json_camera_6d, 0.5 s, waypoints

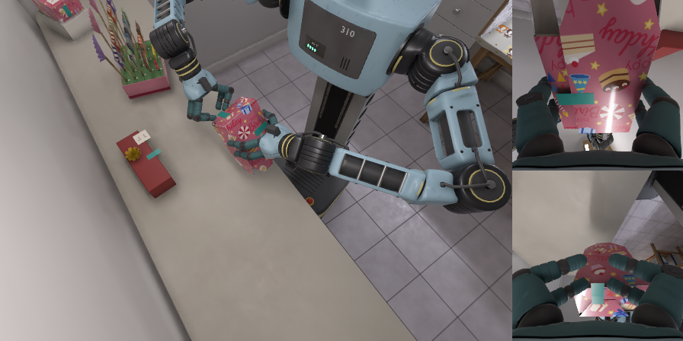R -101 -146 766, 42 68 60, 68 -67 28, 24, tips 19 -20 109, 19 20 109, -19 20 109, -19 -20 109. L -14 -98 743, -63 -30 71, -67 68 -31, 111, tips 20 61 130, 19 -67 130, -19 -66 131, -19 61 131. Base. Camera 1680, -2 -43 -90
{"right": {"position": [-0.101, -0.146, 0.766], "rotation": [-0.593, -0.293, 0.750, 0.685, -0.674, 0.278], "gripper": 0.024, "thumb": [0.019, -0.020, 0.109], "index": [0.019, 0.020, 0.109], "middle": [-0.019, 0.020, 0.109], "ring": [-0.019, -0.020, 0.109]}, "left": {"position": [-0.014, -0.098, 0.743], "rotation": [0.391, 0.669, 0.632, -0.667, 0.679, -0.307], "gripper": 0.111, "thumb": [0.020, 0.061, 0.130], "index": [0.019, -0.067, 0.130], "middle": [-0.019, -0.066, 0.131], "ring": [-0.019, 0.061, 0.131]}, "base": [0.000, 0.000, 0.000]}

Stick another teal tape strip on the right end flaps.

{"right": {"position": [-0.102, -0.146, 0.765], "rotation": [-0.616, -0.271, 0.740, 0.665, -0.682, 0.304], "gripper": 0.022, "thumb": [0.019, -0.017, 0.109], "index": [0.019, 0.018, 0.109], "middle": [-0.019, 0.018, 0.110], "ring": [-0.019, -0.018, 0.109]}, "left": {"position": [-0.014, -0.099, 0.742], "rotation": [0.391, 0.670, 0.631, -0.667, 0.679, -0.307], "gripper": 0.096, "thumb": [0.019, 0.036, 0.134], "index": [0.018, -0.032, 0.136], "middle": [-0.020, -0.029, 0.136], "ring": [-0.020, 0.029, 0.134]}, "base": [0.000, 0.000, 0.000]}
